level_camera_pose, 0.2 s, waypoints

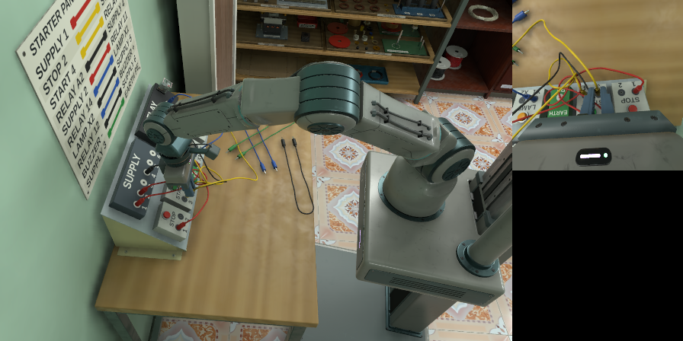R -120 786 582, 15 99 0, -6 0 -100, 10. Base. Camera 1692, 4 77 64, 100 -6 0
R470697396515599500494500400010 B500500500

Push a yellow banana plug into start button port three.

R470698396515599500494500400000
